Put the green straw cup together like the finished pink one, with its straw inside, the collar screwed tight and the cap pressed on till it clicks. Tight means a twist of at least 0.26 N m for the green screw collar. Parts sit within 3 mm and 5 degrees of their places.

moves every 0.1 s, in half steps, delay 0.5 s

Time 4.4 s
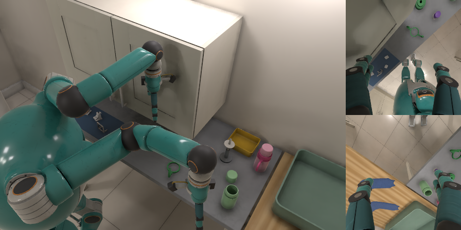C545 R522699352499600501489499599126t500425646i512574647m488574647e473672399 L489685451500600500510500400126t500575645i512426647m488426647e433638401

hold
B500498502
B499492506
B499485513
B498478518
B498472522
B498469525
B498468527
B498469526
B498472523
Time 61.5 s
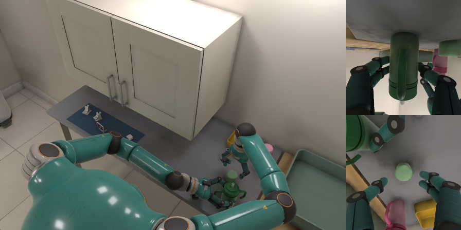C545 R573751421500600500444500583062t500460645i512539646m488539646e583691347 L563754393593535494506500600050t500535645i512467646m488469646e446725436

Rt500504500i500495500m500495500
Rt500504500i500495500m500495500
Rt500504500i500495500m500495500
Rt500504500i500495500m500495500
Rt500501500i500499500m500499500
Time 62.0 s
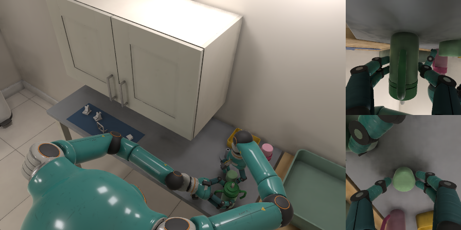C545 R573759421500600500443500582049t500467645i512533646m488533647e582695347 L563754393593535494506500600050t500535645i512467646m488469646e446725436

Rt500511497i500492498m500492498
Rt500523492i500484495m500484495
Rt500530487i500477492m500477492
Rt500528489
R500496500t500528489i500476493m500476493
R500474500m500476492
R500448500
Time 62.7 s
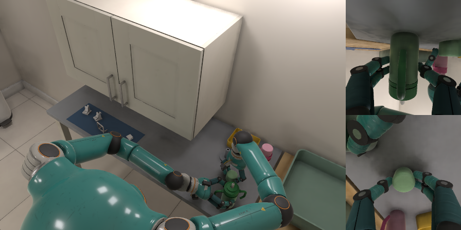C545 R573759421500600500443500582039t500471645i512528646m488528647e582695347 L563754393593535494506500600050t500535645i512467646m488469646e446725436

R499422497
R497404493499496502500
R492396481499494502500
R486402466500494500500
R481412449500494500500
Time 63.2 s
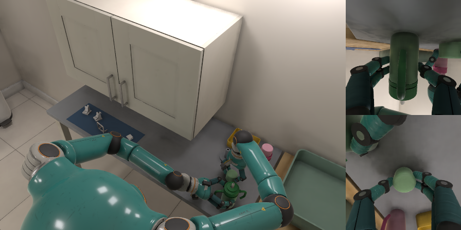C545 R573755421500600500443500582037t500473644i512527646m488527646e582692347 L563754393593535494506500600050t500535645i512467646m488469646e446725436

R479424434499494502500
R478440419499494502500e512458433
R479460415499494502500
R482492429499494502500
R489524449499494502500
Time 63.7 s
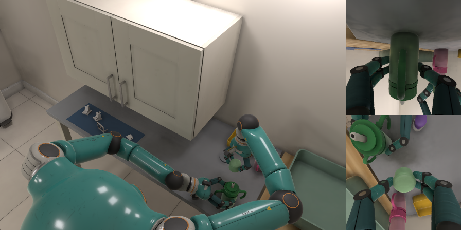C545 R570729415500600500440500580037t500473644i512527646m488527646e585680341 L563754393593535494507500600050t500535645i512467646m488469646e446725436

R494536471
R497536489
R499528497
R500520500500498500500
hold
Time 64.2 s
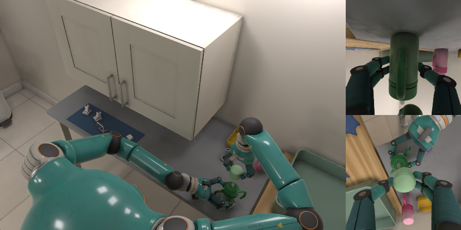C545 R565719395500600500435500576037t500473644i512527646m488527646e587673323 L563754393593535494507500600050t500535645i512467646m488469646e446725436

hold
hold
R500502500
R500506500
R500510500
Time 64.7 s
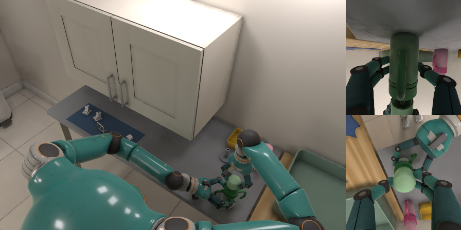C545 R565727392500600500434500575037t500473644i512527646m488527646e588675321 L563754393593535494506500600050t500535645i512467646m488469646e446725436

R500510500
R500510500
R500508500
R500508500
R501510498
R501510498
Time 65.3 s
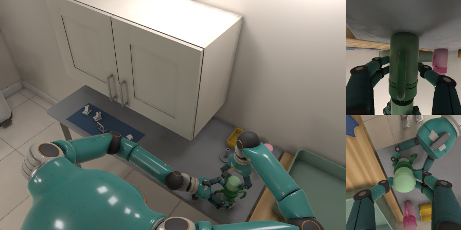C545 R565728392499600500434499575037t500473644i512527646m488527646e588676321 L563754393593535494506500600050t500535645i512467646m488469646e446725436

R500510500
R500500500 L500500500
hold
hold
hold
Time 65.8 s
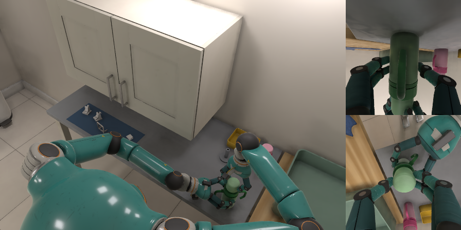C545 R565731392500600500434499575037t500473644i512527646m488527646e588677321 L563754393593535494506500600050t500535645i512467646m488469646e446725436

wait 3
R500506500
R500510500
R500512500
R500514500500500500500
R500514500
hold
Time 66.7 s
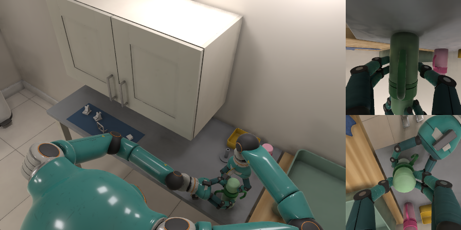C545 R565731392500600501434499575037t500473644i512527646m488527646e588677321 L563754393593535494506500600050t500535645i512467646m488469646e446725436

R501506498
R501500498
R502496501
R500496500
R500496500
hold
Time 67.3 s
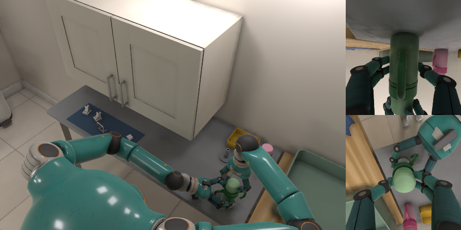C545 R565731392500600501434499575037t500473644i512527646m488527646e588677321 L563754393593535494507500600050t500535645i512467646m488469646e446725436

hold
hold
Rt500514496i500488497m500488497 Lt500484497i500513498m500512498
R500500500t500501500i500499500m500499500 L500504500t500501500i500501500m500501500
Rt500499500i500501500m500501500 Lt500502500i500499500m500499500
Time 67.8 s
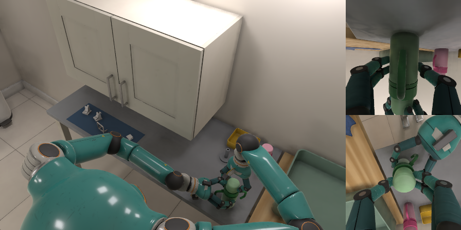C545 R565731392499600501434499575037t500473644i512527646m488527646e588677321 L563754393593535494507500600050t500535645i512467646m488469646e446725436

Rt500498500i500503500m500503500 Lt500502500i500498500m500498500
Rt500497500i500503500m500503500 Lt500503500i500497500m500497500
R500496500t500492500i500508500m500508500 L496500500t500507500i500492500m500491500
R500480500t500484500i500516500m500516500 L478490501t500513500i500487500m500486500
R500460500t500483500i500516500m500517500 L456480504t500510500i500490500
R500440500m500512500 L433472507t500505500i500494500
R500428500 L418470504t500501500m500497500
